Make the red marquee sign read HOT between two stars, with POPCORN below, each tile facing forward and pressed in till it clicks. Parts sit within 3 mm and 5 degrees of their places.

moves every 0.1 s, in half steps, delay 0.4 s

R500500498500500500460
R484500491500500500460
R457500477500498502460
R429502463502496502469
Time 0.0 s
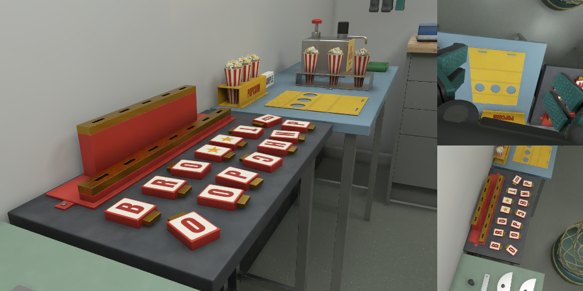C521 R611509523500600500437500422112e730442529

R411506452502496502500e404450498
R402508448503494504500e396456497
R400512448501494506500e394462496
R402516450501496506500e395468492
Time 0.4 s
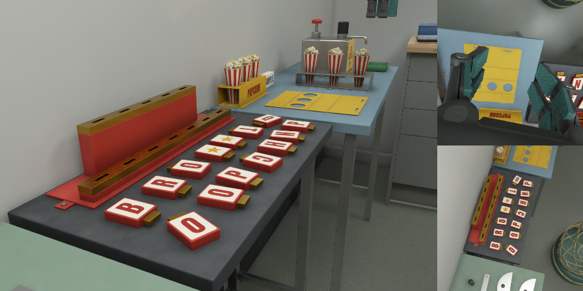C521 R603509519499600501438500421061e721435529

R404520449501496504500e395474490
R406522451501494504500e397480489
R407524453501494506500e398486487
R411528452501496506500e402492484
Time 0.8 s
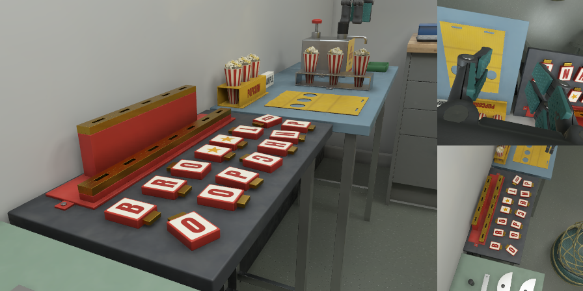C521 R582512509497600502441500419061e698426527

R413532454503496506500e402498482
R413534454503494506500e404504482
R416536458501494506500e408508481
R420540459501496504500e411512481
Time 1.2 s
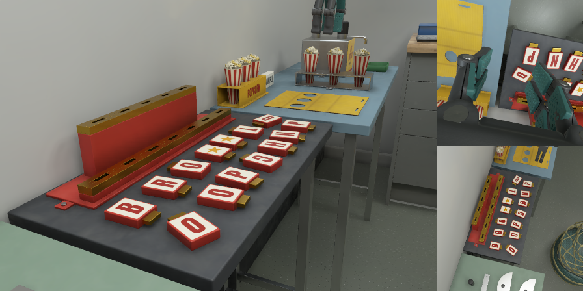C521 R561517499495600503444500417061e675423524

R422544461501496506500e411516479
R425550462503494506500e415520478
R429554463503494506500e419524479
R433560467e424530481
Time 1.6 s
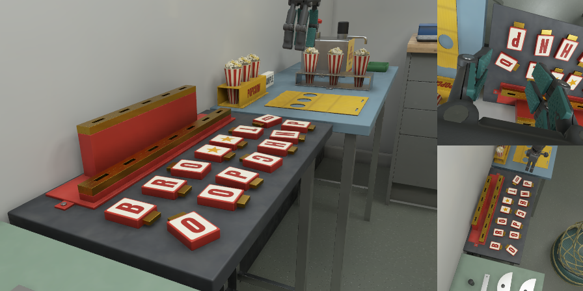C521 R543525489493600505447500415061e654424520

R440564472501496504500e430532482
R449570474501494506500e436536484
R458574479503494506500e443538487
R469574485503496506500e452538490
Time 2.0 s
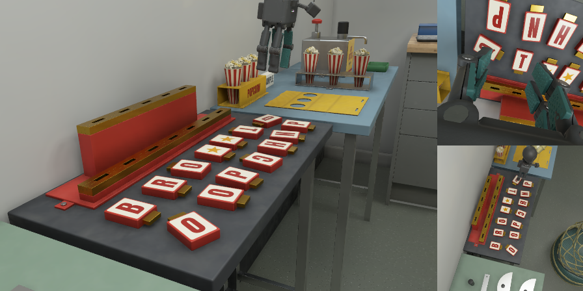C521 R527537482490599506450500413061e635429515

R478568492501496504500
R489556496501496504500
R496540499503496504500
R498522500503496504500
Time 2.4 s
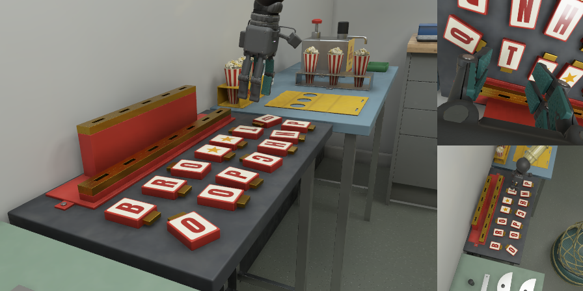C521 R518553477487599507454500411061e622437512

hold
R500500500
hold
hold
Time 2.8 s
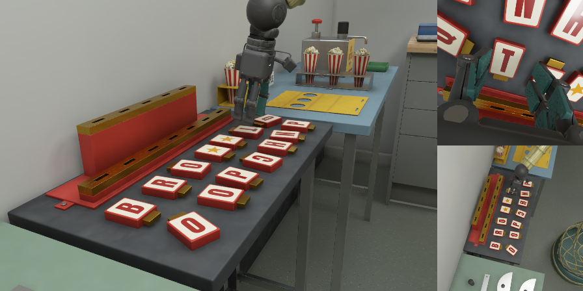C521 R516562476485599508457500410061e618441511

R499506506
R495518519e500520510
R494526521
R496528511
R498518500
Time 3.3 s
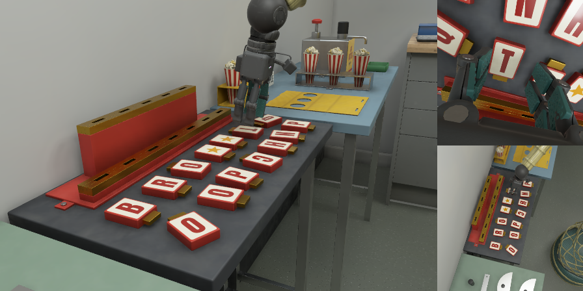C521 R516563477484598508457500410061e618441511

hold
R502500500
hold
hold
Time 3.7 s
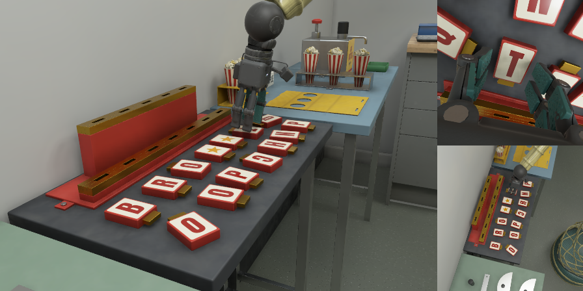C521 R515568480485599508457500410061e617445513

R501496496500502500500
R507492495
R509500494
R506514497
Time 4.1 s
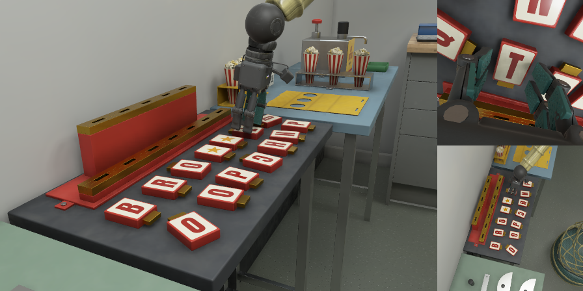C521 R515568480485598508457500410061e617445513

R500520498
R498518500e497516507
R500514500e499514506
R500508500e498506502
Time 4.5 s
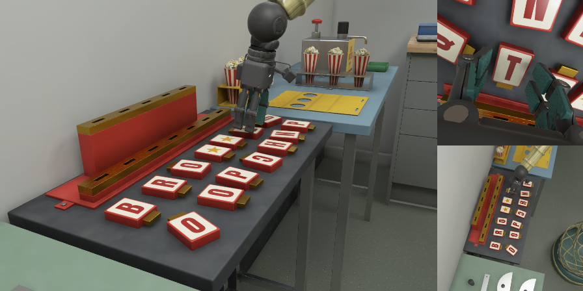C521 R517569479485598508456500410061e617445512

hold
R500500498
R502500498500500500478
R500500500
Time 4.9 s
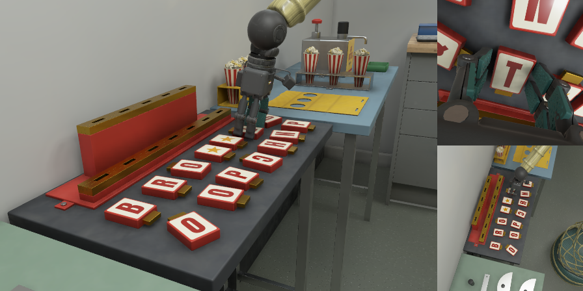C521 R516572479485599508456500410061e616447513

hold
hold
R500494500
R500472500
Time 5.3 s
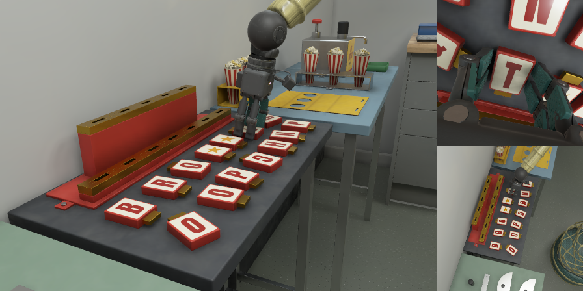C521 R516572479485599508456500410049e616447513

R500454498498500502500
R497458496491504506500
R493472497481508509500
R488480500473510511500e545536547
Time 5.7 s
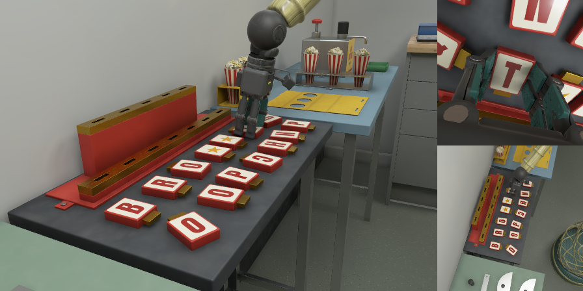C521 R516570479485598508456500410049e617445513

R484478499468510514500
R483478497466512514500
R483478497466512512500
R483482495465512510500
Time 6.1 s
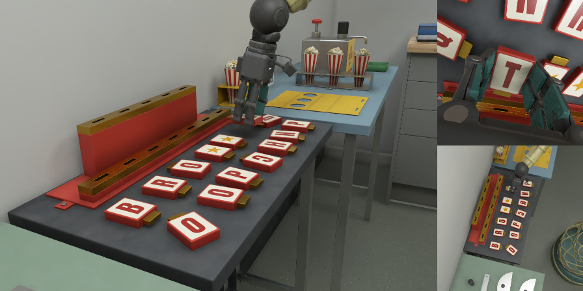C521 R515562478479598497452487413049e624447518

R481482497465514510500
R481480497465514510500e535564537
R481480495465514510500e532572535
R481482497465514508500e529568529
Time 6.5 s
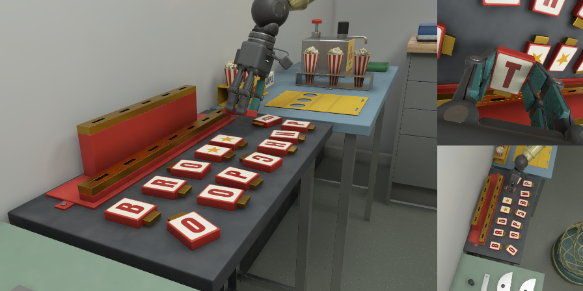C521 R511558477469592475447461424049e633457528

R479484497465514506500
R479482495465514506500
R481482497466514506500
R481482497466516504500
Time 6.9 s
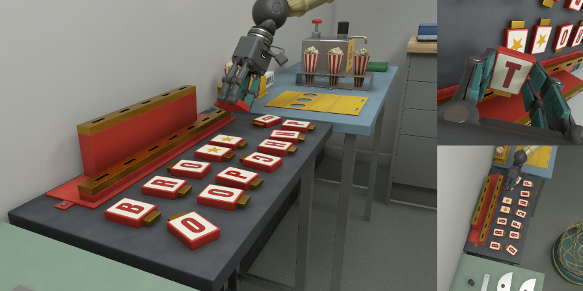C521 R507554477459580457443441443049e639471534

R481484497464516502500
R481484495466516502500
R481484497465518500500
R479484497467518499500
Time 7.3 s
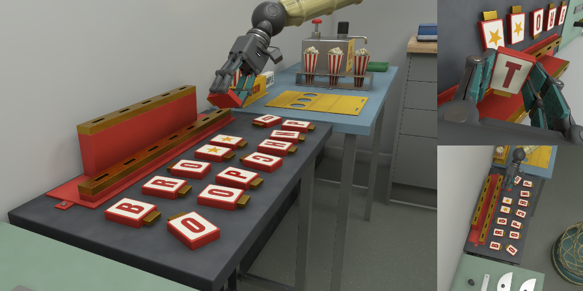C521 R503550476451566443440427467049e643483538

R481484497467518499500e511556504
R481486497467520497500
R482486499467522497500
R481482497469522497500
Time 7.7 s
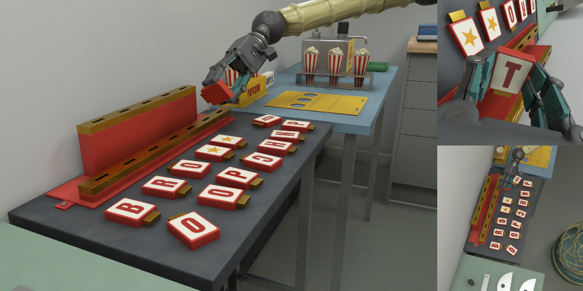C521 R498547476443550435438422495049e645494539

R481486495471522495500
R479486497471522495500
R482488499471524495500
R482486501473526495500
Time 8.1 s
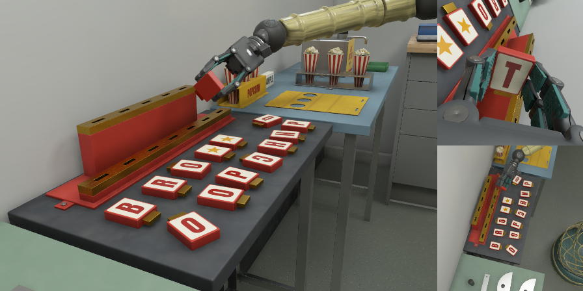C521 R494544476433535434438425523049e647503540

R482486499473526495500
R481488497475526494500
R480488499477528496500
R480488499477528496500
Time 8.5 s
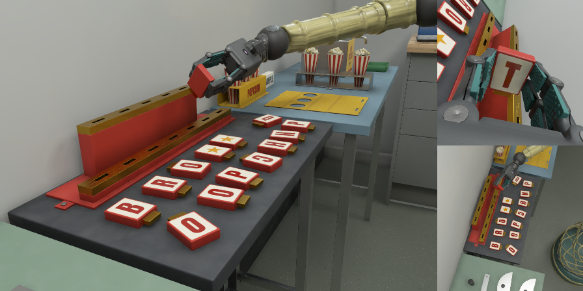C521 R490541476423525441442436550049e648506540

R482490499477528494500
R482490499479530494500
R482488499479532495500
R482490501479532495500
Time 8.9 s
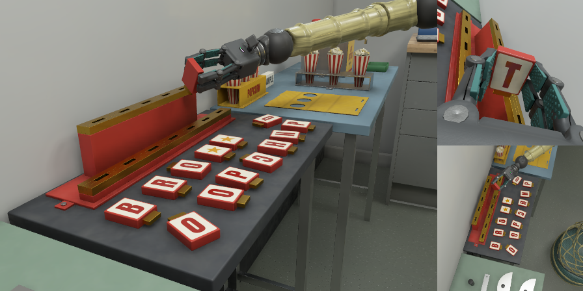C521 R485538476413518454452449572049e647507539

R482492501481532495500e474484490
R482492501483532495500
R482490499483532497500
R480492499483534497500
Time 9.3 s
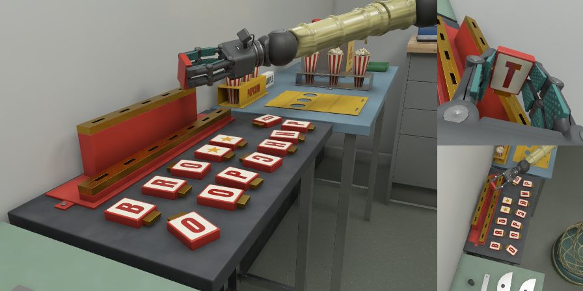C521 R481536476405515473469464588049e644506538

R480492501484534499500
R480492501486534498500
R482492499486536498500
R482494501486536500500
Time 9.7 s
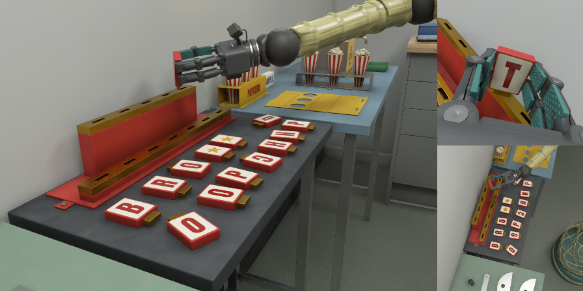C521 R477534476401515494491477597049e637504536

R482498501488536502500
R482500503488536502500
R486502502489536504500
R490502502489532504500
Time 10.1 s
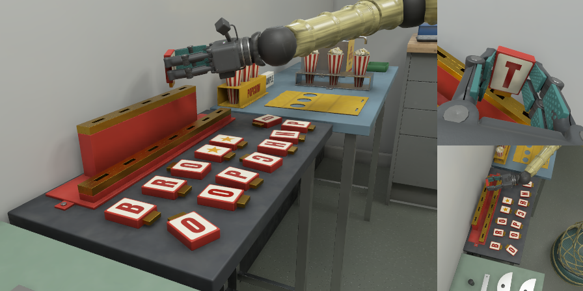C521 R473532477403516518517489598049e628507531

R494504501490526504500
R496500503496514503500
hold
hold
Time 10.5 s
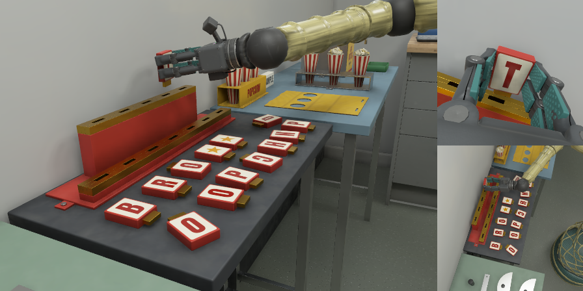C521 R470533478410517541541498591049e618512524

R502500498500500500500
hold
R499502496
R497512492502500500500
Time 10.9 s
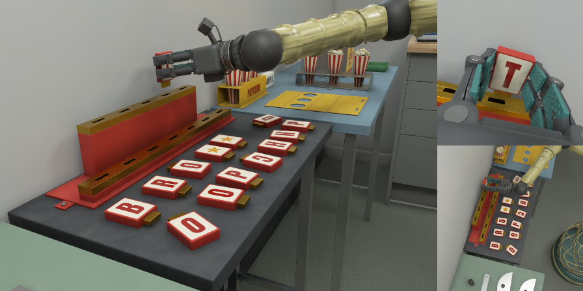C521 R470533478413517546547500588049e616513522

R496520490
R497518492502500500500
R499512496
R502510500
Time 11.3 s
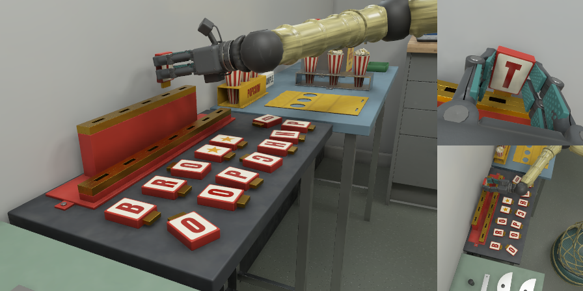C521 R470534478413517546547500588049e615514522

R500512500
R500514500
R500514500
hold
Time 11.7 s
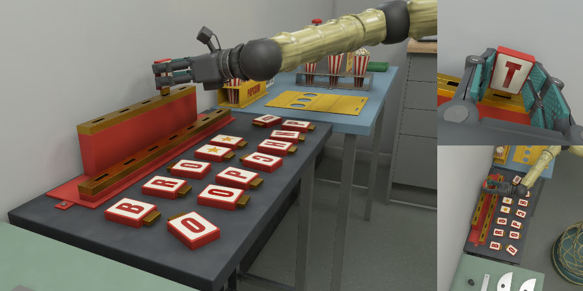C521 R469538477413517547547499588049e614516521

hold
hold
hold
R500502498
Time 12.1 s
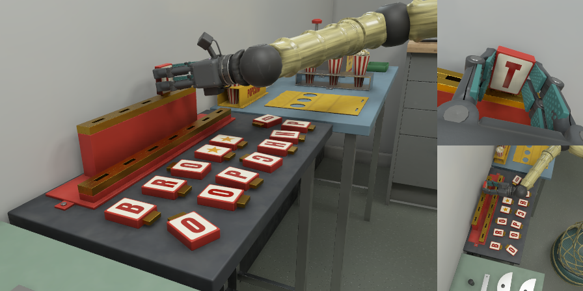C521 R469540477413517547547499588049e615517521

R500514498
R500526498
R500526498
hold
R498510500
R500496498
